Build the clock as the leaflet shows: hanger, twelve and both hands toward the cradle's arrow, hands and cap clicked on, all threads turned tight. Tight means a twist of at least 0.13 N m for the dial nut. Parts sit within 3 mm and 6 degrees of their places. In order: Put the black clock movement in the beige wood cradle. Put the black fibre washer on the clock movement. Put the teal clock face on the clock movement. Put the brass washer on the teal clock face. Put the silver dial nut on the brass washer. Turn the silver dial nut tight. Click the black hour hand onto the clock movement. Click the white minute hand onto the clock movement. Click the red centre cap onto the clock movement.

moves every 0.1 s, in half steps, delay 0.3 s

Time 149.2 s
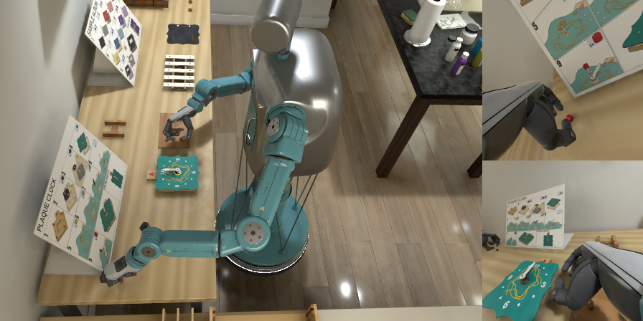C552 R466817513504562421400500494008t518531606i518564608m506544574e540810600 L434829385499600500592501540012t518472607i518434608m506457574e529770397

hold
L500502500
hold
hold
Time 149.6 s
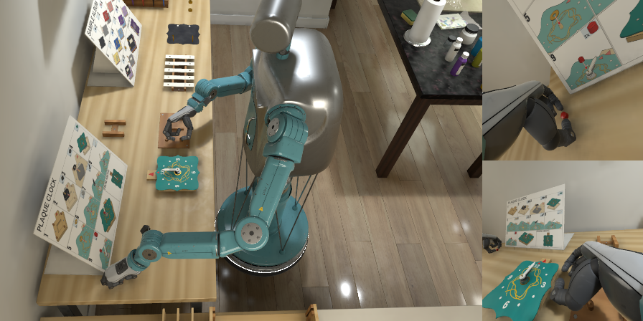C552 R466817513504562421400500494008t518531606i518564608m506544574e540810600 L434833385499600499592501540012t518472607i518434608m506457574e528772398

hold
L500504500
L500504500502502500500
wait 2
L500502500
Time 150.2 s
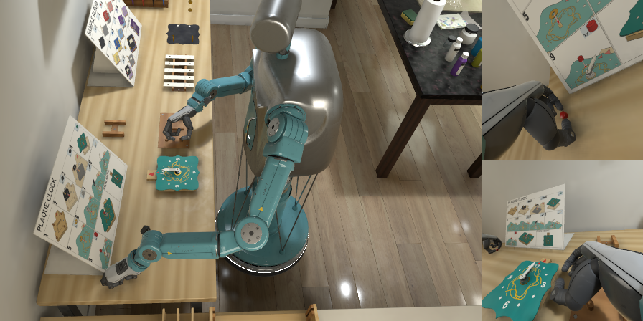C552 R466817513504562421400500494008t518531606i518564608m506544574e540810600 L434834385499600499592501540012t518472607i518434608m506457574e528772398

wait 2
L500498500500498500500t500497500i500503500
L500494500500498498500t500495500i500505500
Li500505500
Li501505500
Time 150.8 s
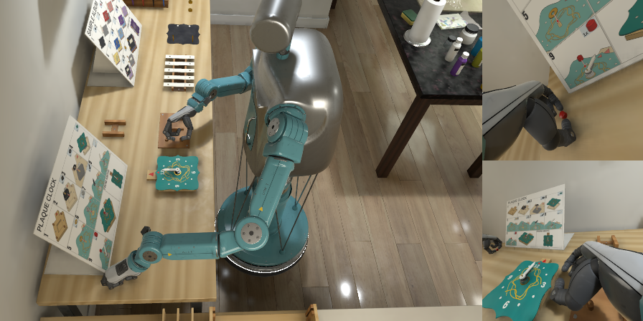C552 R466817513504562421400500494008t518531606i518564608m506544574e540810600 L434834385499600500592501539012t518472607i518434608m506457574e528772398

Lt500498500i501505500
Li501506500
Lt500500499i500501499
Lt500498498i500503498m500500499
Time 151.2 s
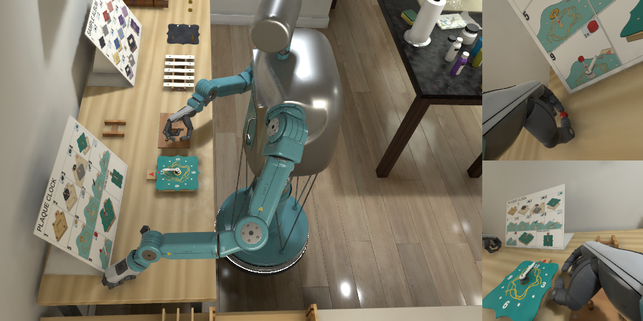C552 R466817513504562421400500494008t518531606i518564608m506544574e540810600 L434833385500600500592500540004t518467607i518439608m506457574e528772398

Lt501494496i501506496m500500497
Lt501491495i501509495
Li502508495m500500497
Lt501491496i502510495m500500497
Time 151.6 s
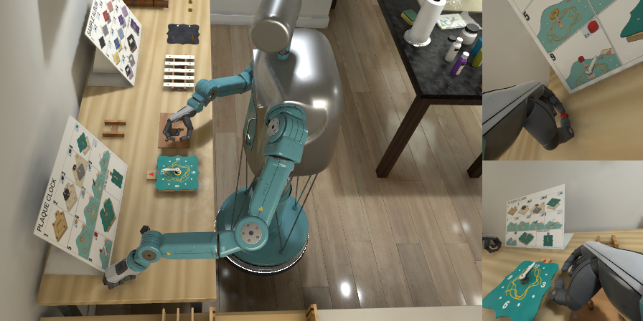C552 R466817513504562421400500494008t518531606i518564608m506544574e540810600 L434833385500600500592500540003t517467606i519442608m506457574e528772398

Lt501493497i502508496m500500497
L500496500t500497499i500505498m500500497
L502488500m500500497
L510468502500502500500m500500497
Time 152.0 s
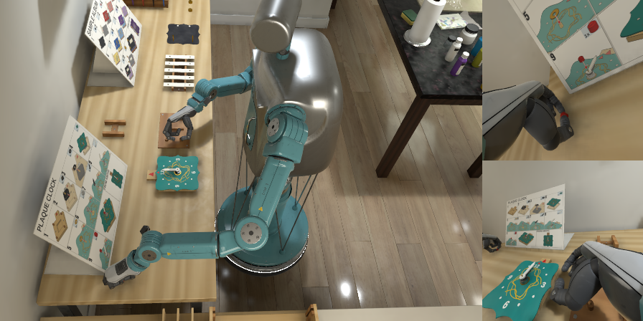C552 R466817513504562421400500494008t518531606i518564608m506544574e540810600 L434833385500600500592500540001t518466606i519443608m506457570e528772398

L521454513500508500500i501505497m500500497
L528462552500518500500
L535480593500526498500t500496498i501506497m500499498
L537490612500530498500t500495498i501507497m500499498
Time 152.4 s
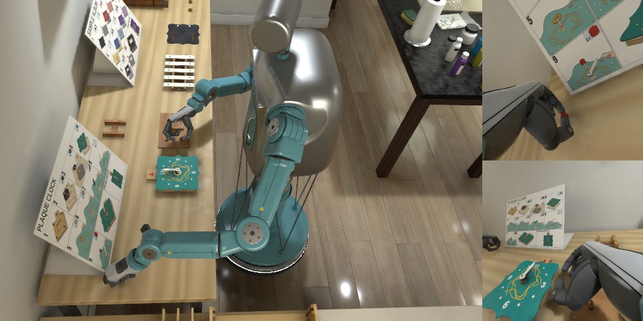C552 R466817513505562421400500494008t518531606i518564608m506544574e540810600 L435830385500600500592500539001t518466606i518443608m506456567e529770396

L536492614500530500500t500494497i501508496
L536492614500530500500t500493497i502509495m500499499
L536490614500532498500t501492496i502509494
L536490616502532499500t501491496i502510494
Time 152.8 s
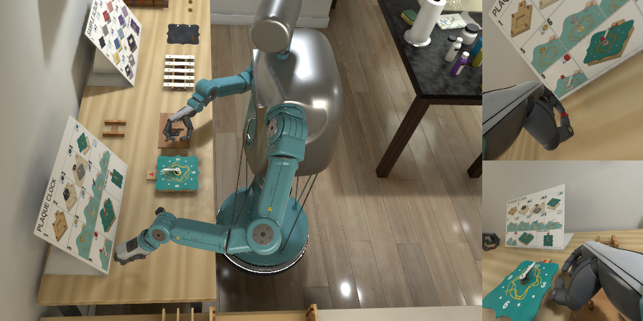C552 R466817513505562421400500494008t518531606i518564608m506544574e540810600 L442824402500600499597500523002t518466606i518443608m506456564e536765392

L536492616502532499500
L536490614500530498500
L534490613500530498500e480522516
L534490613502530500500
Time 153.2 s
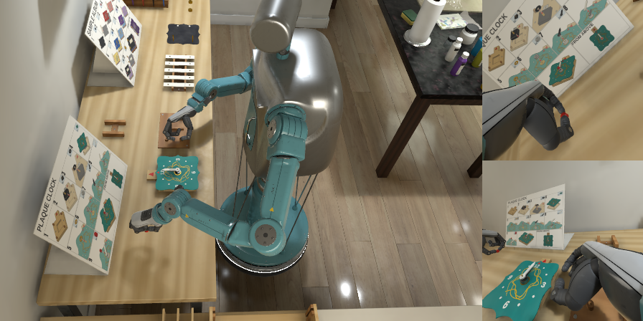C552 R466817513505562421400500494008t518531606i518564608m506544574e540810600 L449822426499600499600501500002t518466606i518443608m506455563e538766392

L534490613502532500500
L536490614500532498500t500493496i502509494
L534490613500530498500t500494497i502508495
L534490613500530500500t500495498i502507496
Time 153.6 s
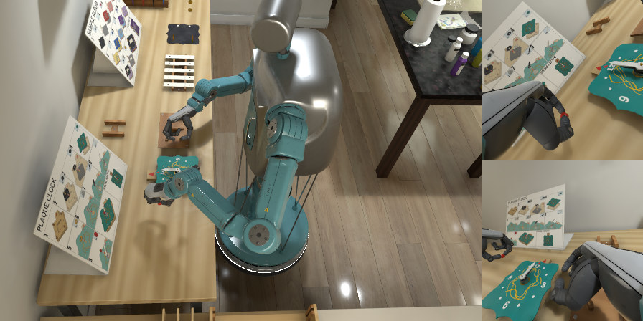C552 R466817513504562421400500494008t518531606i518564608m506544574e540810600 L457820451500600499597500478002t518466606i518443608m506455563e535771396

L534492607500528500500t500496498i501506496
L524506572500520498500
L510522533502510499500t500495498i501507496
L504520509
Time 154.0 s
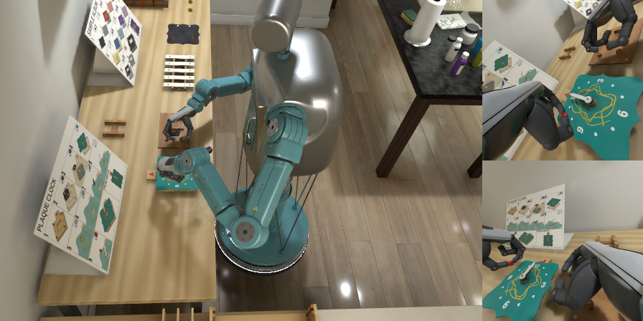C552 R466817513504562422400500494008t518531606i518564608m506544574e540810600 L465818475500600499590500456002t518466606i519443608m506455563e527781405

L501508502
hold
hold
hold
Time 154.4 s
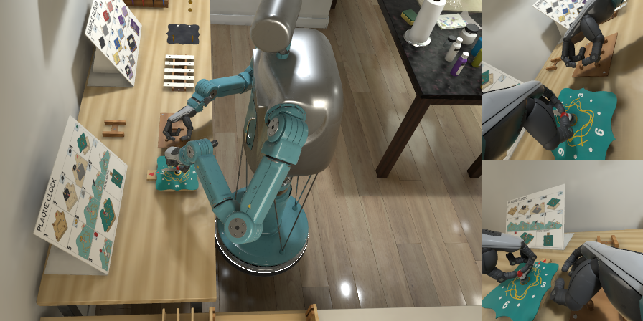C552 R466817513505562421400500494008t518531606i518564608m506544574e540810600 L468821485500600500585500448002t518466606i519443608m506455563e524786410

L498500500
L496500501t501494497i501508495
L496500501
L498502500
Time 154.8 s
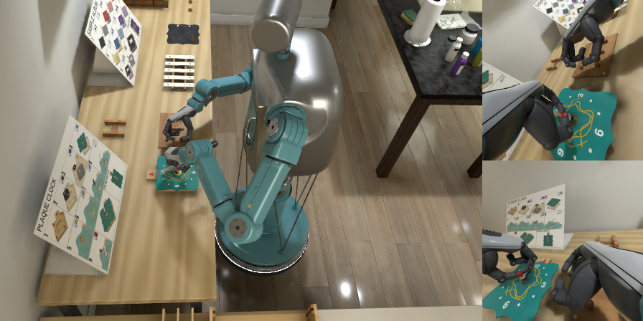C552 R466817513504562421400500494008t518531606i518564608m506544574e540810600 L468821486500600500585500448002t518466606i519443608m506455563e524786410

L500504500
L500504500i501509494
L500504500
L500506500t500493497
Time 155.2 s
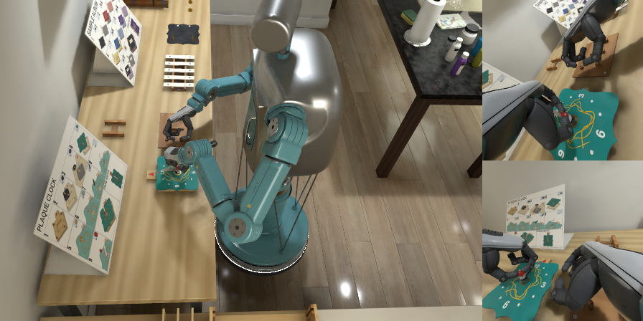C552 R466817513504562421400500494008t518531606i518564608m506544574e540810600 L467821486500600500585500448002t518466606i519443608m506455563e524786411

hold
L500502500
L500500500t500494498i501508495
hold
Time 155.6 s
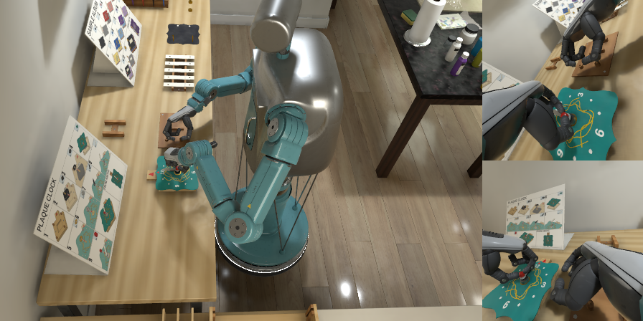C552 R466817513504562421400500494008t518531606i518564608m506544574e540810600 L467822486500600500585500448002t518466606i519443608m506455563e524786411

hold
hold
hold
hold
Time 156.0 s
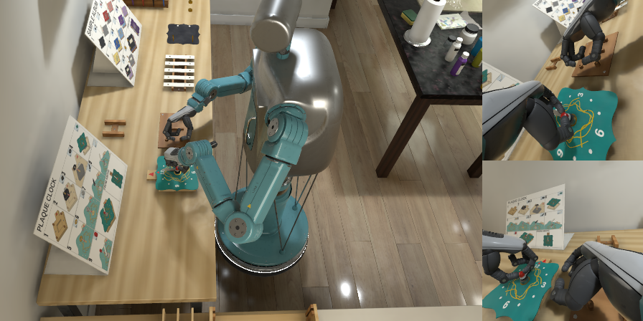C552 R466817513504562421400500494008t518531606i518564608m506544574e540810600 L467822486500600500585500448002t518466606i518443608m506455563e524786411

L500504500t500497499i501505497
L500506500
L500508500i501506497
L500510500498500500500t500495498i501507496
L500512500t500494498
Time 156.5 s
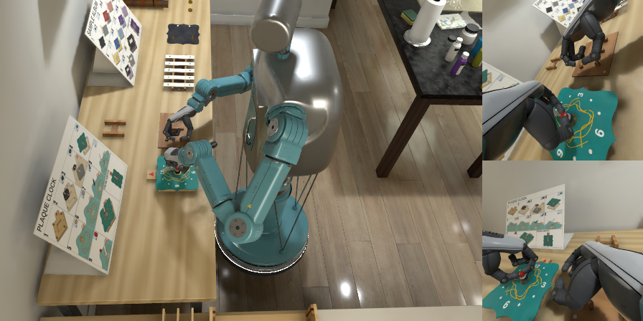C552 R466817513504562421400500494008t518531606i518564608m506544574e540810600 L467822486500600500585500448002t518466606i518443608m506455563e524786411

L500512500t501493497i502508495
L500510500500500500500t501492497i502509495
Lt501491496i502510494
hold
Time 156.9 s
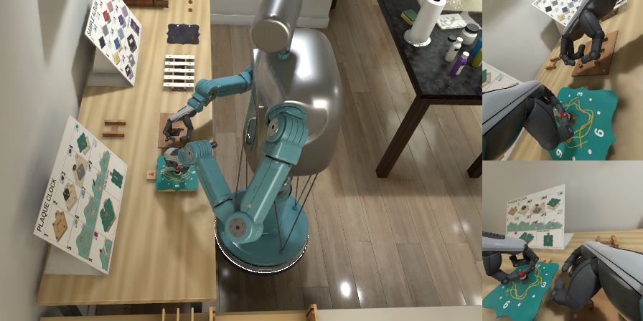C552 R466817513504562421400500494008t518531606i518564608m506544574e540810600 L467823486500600500585500448002t518466606i519443607m506455563e524787411

Li502510495
Lt500493497i501508496
L500506500t500498499i500503499
L500502500t500501500i499500500
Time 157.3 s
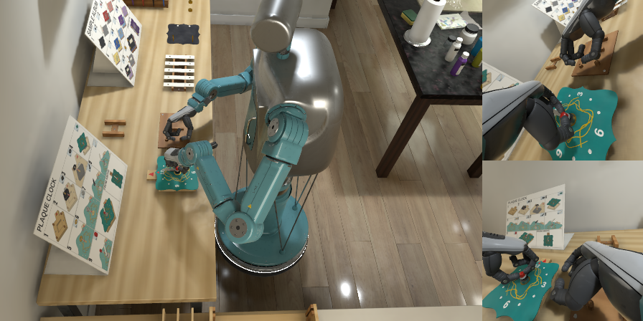C552 R466817513504562421400500494008t518531606i518564608m506544574e540810600 L467823486500600500585500448002t518466606i519443607m506455563e524787411

L500500500t500502500i500499500
L500498500t500503500i500498499
Lt500503500i500497499
hold
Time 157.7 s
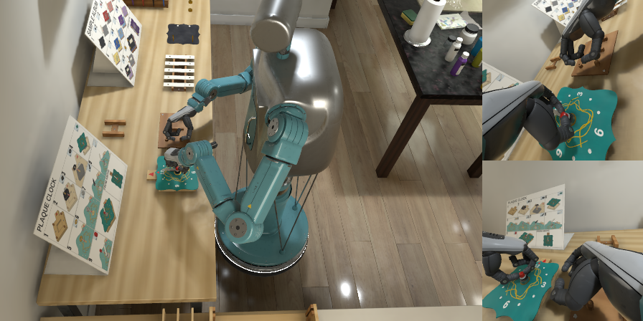C552 R466817513504562421400500494008t518531606i518564608m506544574e540810600 L467822486500600500585500448003t519467606i518443607m506455563e524787411

Li499497500m500501502
Lt499499500i499497501m500501506
Lm500502507
Lm500501507
R499496504502498500500 L500496498t499503500i499496500m500500506
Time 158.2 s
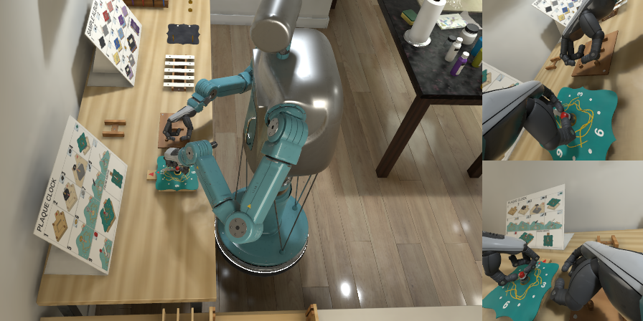C552 R466817513504562421400500494008t518531606i518564608m506544574e540810600 L467822486500600500585500448008t518470606i518439606m506455563e524787411

R497476528510486500500 L501480488505498497500t499508501i499491500m500500502
R495454554518472502500 L501464471512494493500t499513502i499486500m500500502
R496444569522466503500 L503464439526486486500t498513506i498484507m500500502
R497446565521466505500 L504470408540480481500t497514508i498488508
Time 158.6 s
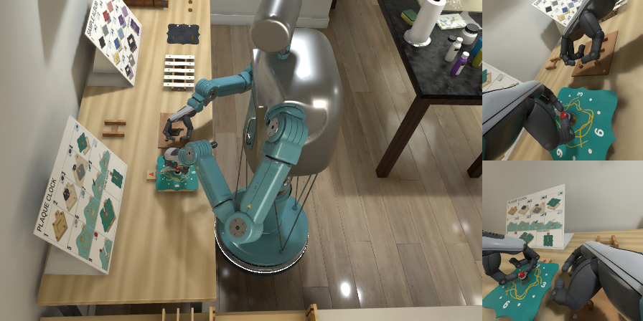C552 R466817514505562422400500494008t518531606i518564608m506544574e540810601 L467822485500600500585500448008t517470606i518436607m506457572e524786411

R499464539514478503500 L506472390546478478500i499492507
L508470393546478480500t498506504
R500498502 L506474407541478485500
L504478423536482488500t501501501
